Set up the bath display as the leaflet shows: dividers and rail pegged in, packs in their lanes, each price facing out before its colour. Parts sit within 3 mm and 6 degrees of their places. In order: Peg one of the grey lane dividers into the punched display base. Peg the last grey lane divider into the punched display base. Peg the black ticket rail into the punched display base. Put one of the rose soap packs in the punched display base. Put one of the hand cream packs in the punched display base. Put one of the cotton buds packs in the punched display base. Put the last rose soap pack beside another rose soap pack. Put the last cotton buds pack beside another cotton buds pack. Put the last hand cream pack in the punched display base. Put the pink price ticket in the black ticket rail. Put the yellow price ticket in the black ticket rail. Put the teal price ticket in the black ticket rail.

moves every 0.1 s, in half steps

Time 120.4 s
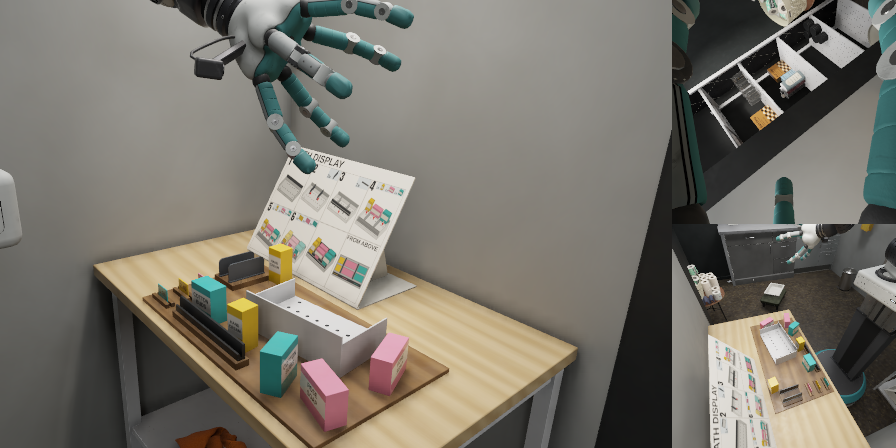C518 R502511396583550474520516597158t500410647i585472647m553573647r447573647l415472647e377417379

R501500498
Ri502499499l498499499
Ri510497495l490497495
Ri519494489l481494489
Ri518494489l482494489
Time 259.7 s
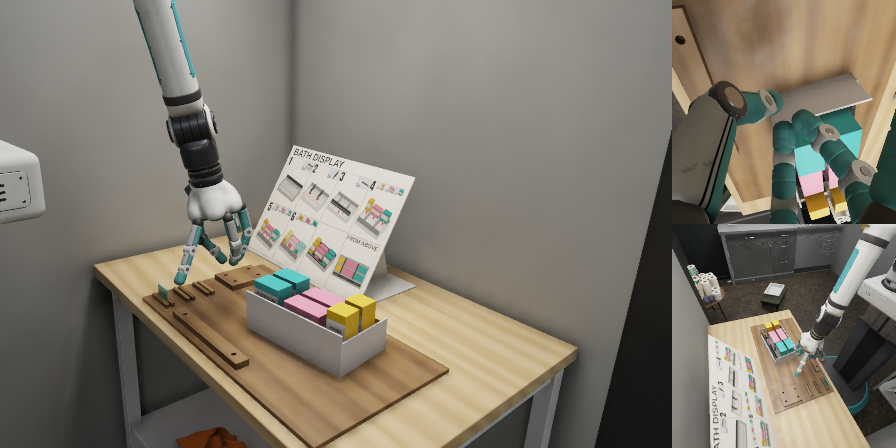C518 R448597486522597504595479477012t500486646i613463629m508511646r492511647l388464630e411441452

R422514520473440505500
R422514520472440507500
R422516520473440509500
R422522520474440512500
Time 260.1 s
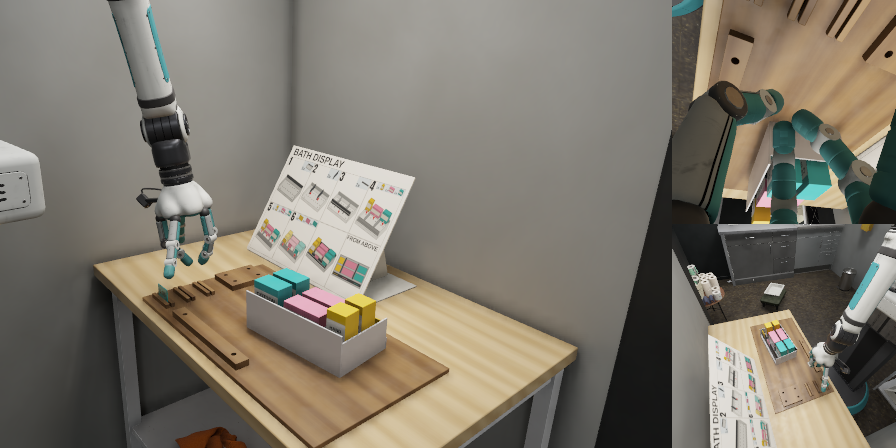C518 R431600491519598493595484525012t500486646i613463629m508511646r492511647l388464630e402444460

R422528520474440512500
R429534519479444512500
R447540515485458508500
R466538506492474507500
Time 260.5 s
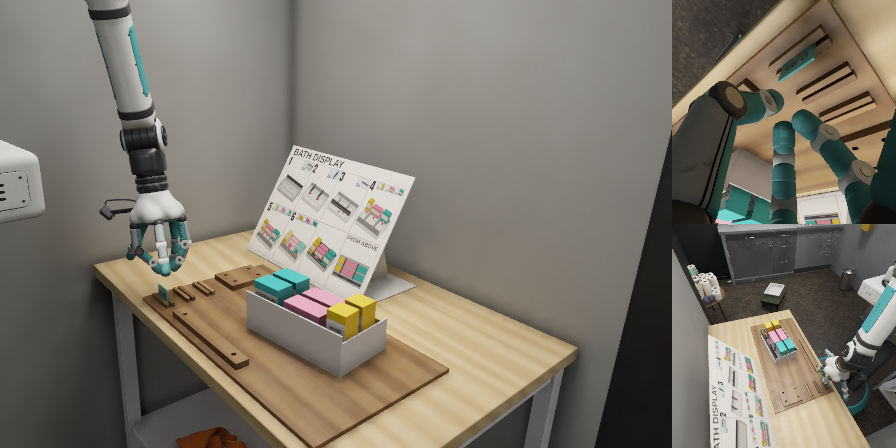C518 R416607496516597484579497562012t500486646i613463629m508511646r492511647l388464630e395451470

R485522499496488503500
hold
R501498498502500501500
hold
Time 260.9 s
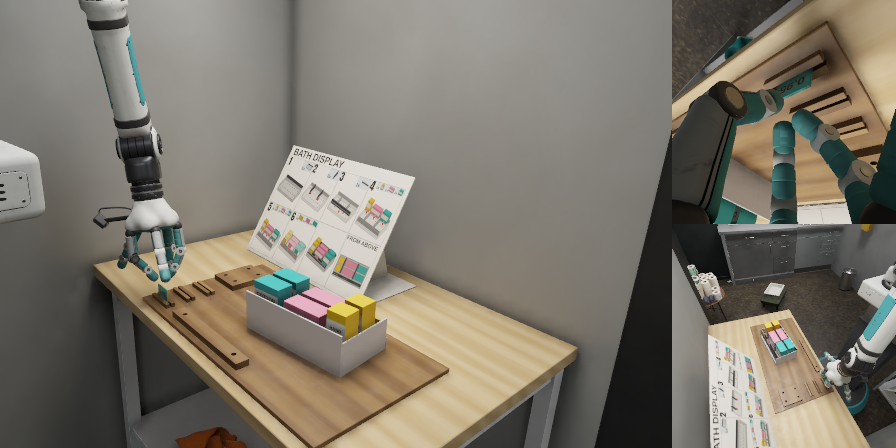C518 R414610496515597483575499566012t500486646i613463629m508511646r492511647l388464630e394454472

hold
hold
hold
R503498495
hold
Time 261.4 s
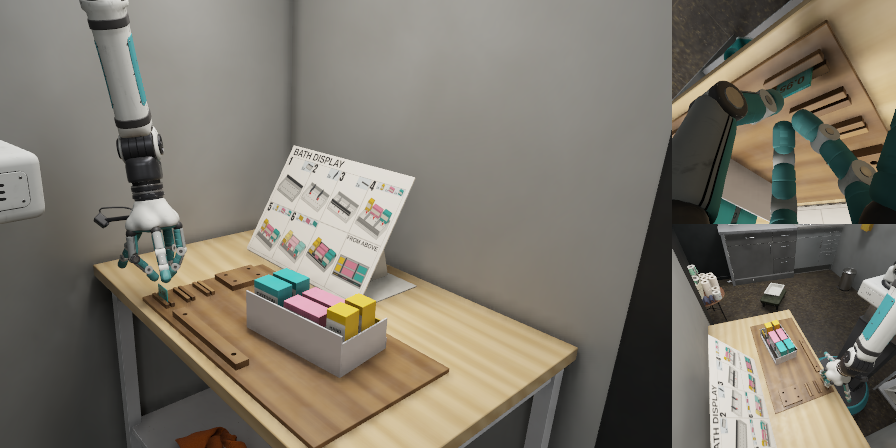C518 R414610496515597483575500566012t500486646i613463629m508511646r492511647l388464630e395454472

hold
hold
R501512498
R500524500
R501528498
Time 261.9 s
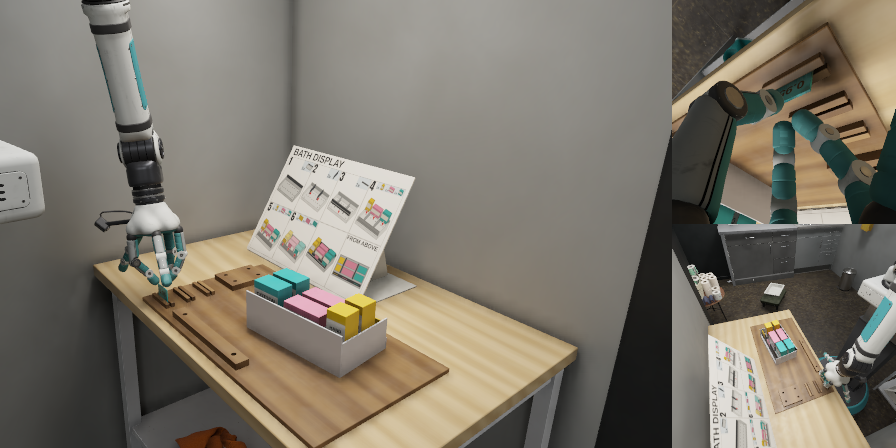C518 R414613496515597483575500566012t500486646i613463629m508511646r492511647l388464630e395456473

R501526498
R501520498
R499514497
R499506497
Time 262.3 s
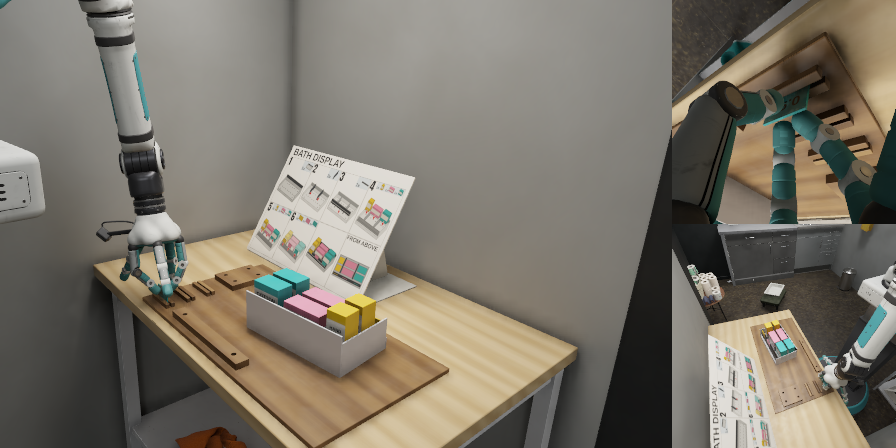C518 R414618496515597483575500566012t500486646i613463629m508511646r492511647l388464630e396460476

hold
hold
Rt500502500m499499500r501499500
Rt500505500m497496500r503496500
hold
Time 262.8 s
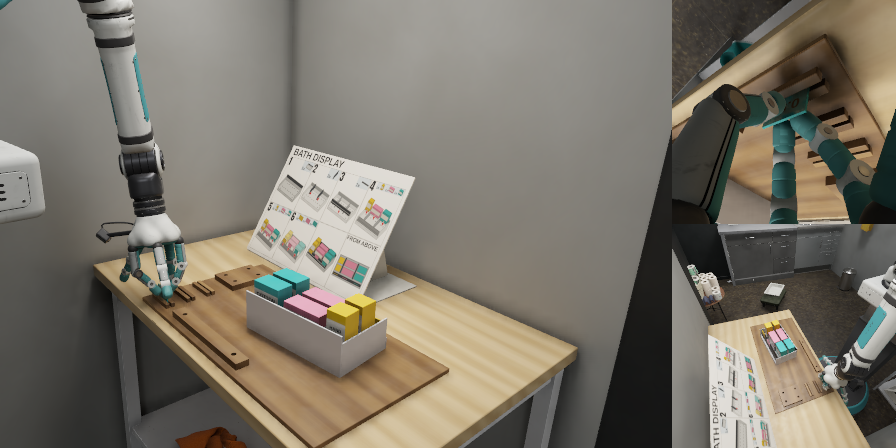C518 R414618496515597483575499566008t500489647i613463629m507510647r493510647l388464630e396460476

Rt500505500m497496500r503496500
Rt500505500m496495500r504495501
Rt500505500m495494502r505494502
Rt500502499m495495500r505495500l499499499
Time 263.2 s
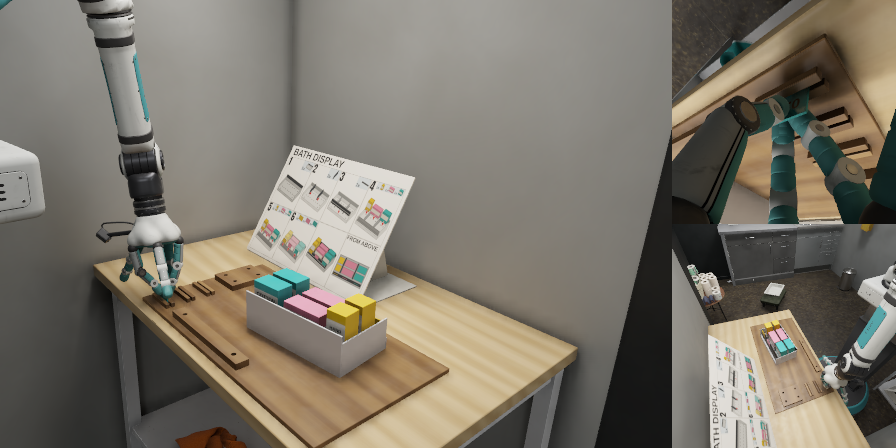C518 R414618496515597484575499566002t500493648i613463629m507508651r493508651l388464630e396460476

Rt500504496i497501503m496495494r505495494l501500500
Rt500506495i494502505m494494491r506494492l504501504
R502492496i494502505l506502505
R500482496i494502505l506502505
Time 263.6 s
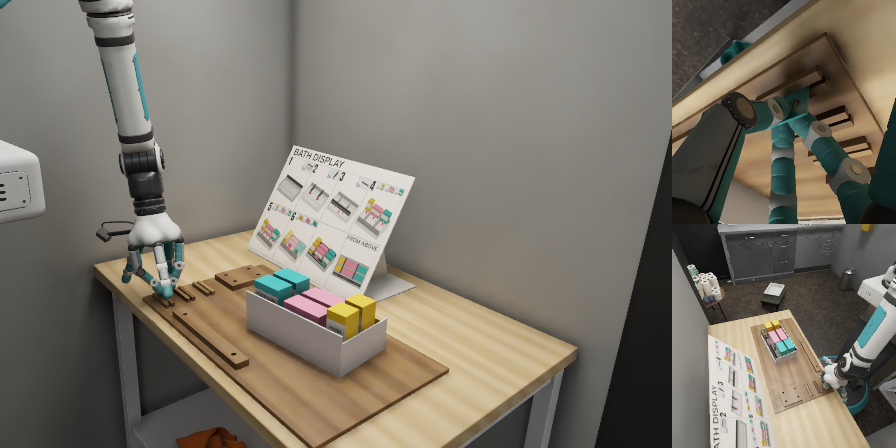C518 R414617496515597483575499566001t500493646i607465634m506507647r494507648l393465634e396460476

R499476497i494502505m495495495r505495495l506502505
R501472498t500505497i494502505m495495496l506502505
R508456497503506499500i494502504l506502504
R517442497505518498500i494502504l505502504
